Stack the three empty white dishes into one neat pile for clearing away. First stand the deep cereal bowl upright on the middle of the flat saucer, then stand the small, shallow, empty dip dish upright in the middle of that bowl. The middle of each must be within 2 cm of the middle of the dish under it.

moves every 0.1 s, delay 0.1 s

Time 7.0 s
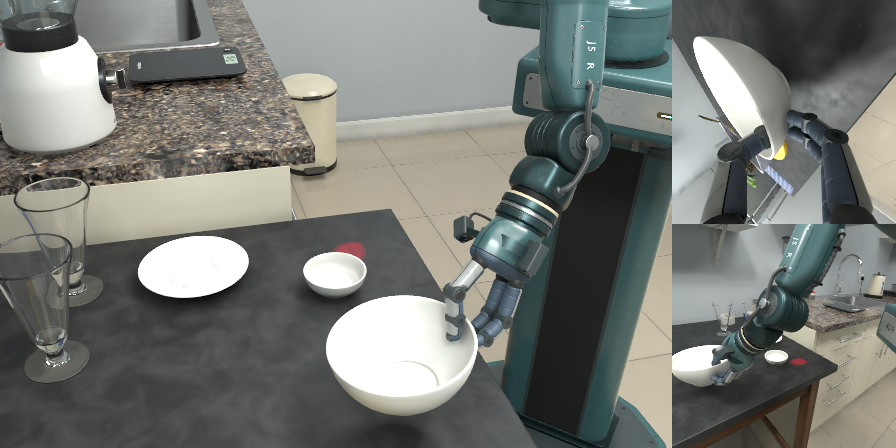C530 R533614395451574455573563525003t500492621i510508622m490510623e563524449

R462488532500512500500
R460496533500513501500
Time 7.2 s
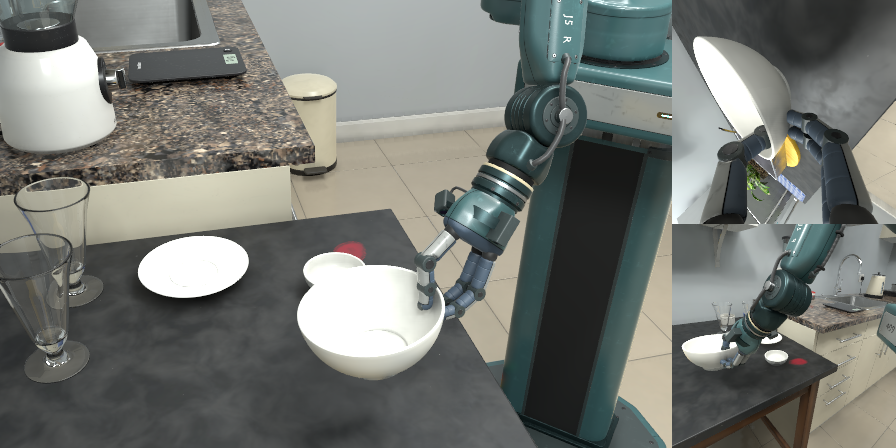C530 R525610401448575459576563519003t500492621i510508622m490510623e560519453

R459499533500513501500
R459500533500513501500
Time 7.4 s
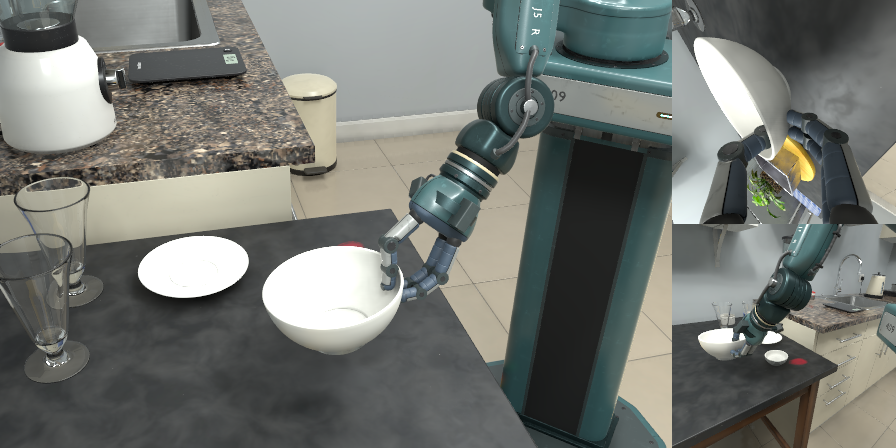C530 R516610409444575465577563511003t500492621i510508622m490510623e556518456

R460500534500513501500e479499510
R460500534500513501500e477499508
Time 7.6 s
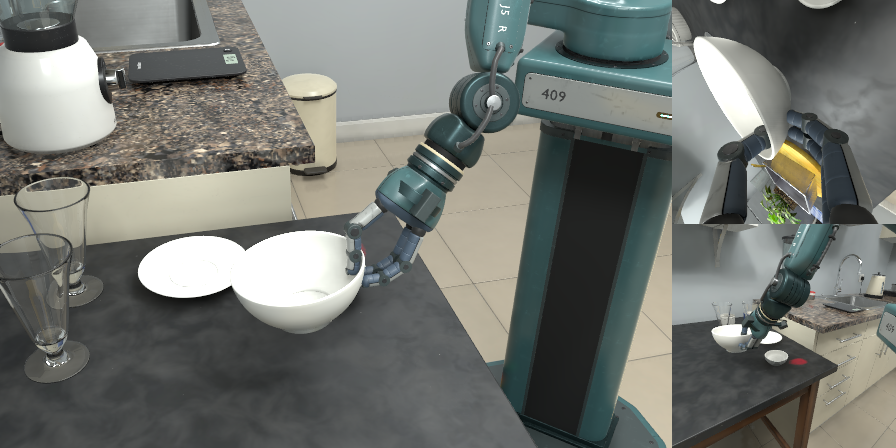C530 R506610416441575471578563504003t500492621i510508622m490510623e551518459

R460500533500513501500e476501507
R460500533500513501500e478504511
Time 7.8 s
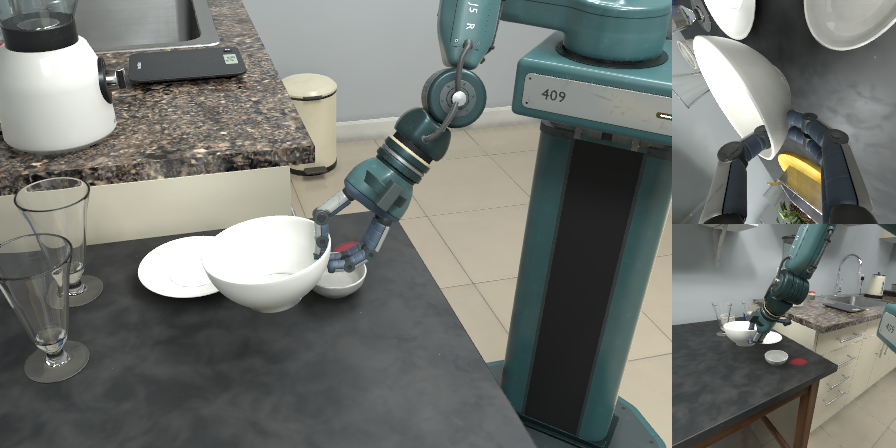C530 R497610424438575477578563496003t500492621i510508622m490510623e546517461

R461501533500513501500e479505513
R462502533500513501500
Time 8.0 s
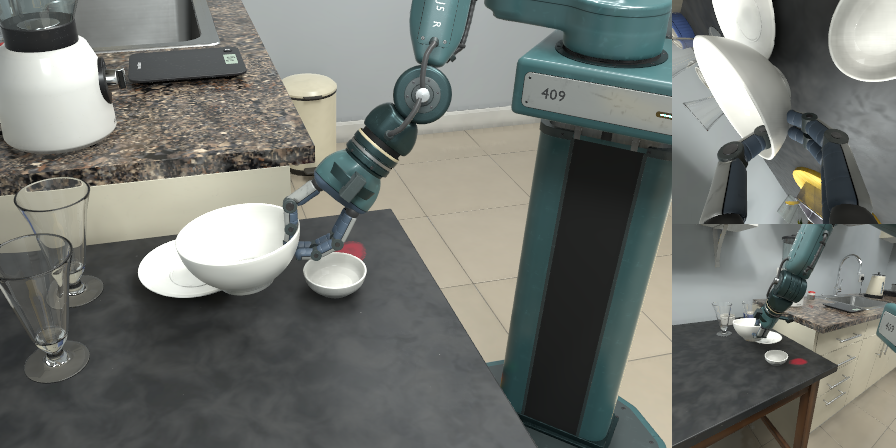C530 R488611431436575483577563488003t500492621i510508622m490510623e541518464

R464503530500512501500
R468504526500510501500
